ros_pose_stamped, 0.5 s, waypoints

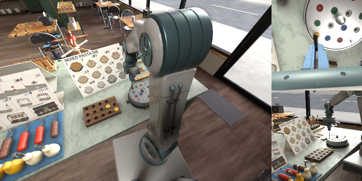R 459 9 165, 0 0 -100, -92 -39 0, 4. Camera -3 127 627, 61 -19 -77, -30 -95 0
pose: {position: {x: 0.4593, y: 0.0094, z: 0.1649}, orientation: {x: 0.833, y: -0.554, z: -0.002, w: 0.000}}
gripper: {position: 0.0043}

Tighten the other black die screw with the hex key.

pose: {position: {x: 0.4589, y: 0.0087, z: 0.1762}, orientation: {x: 0.852, y: -0.524, z: 0.000, w: 0.000}}
gripper: {position: 0.0000}
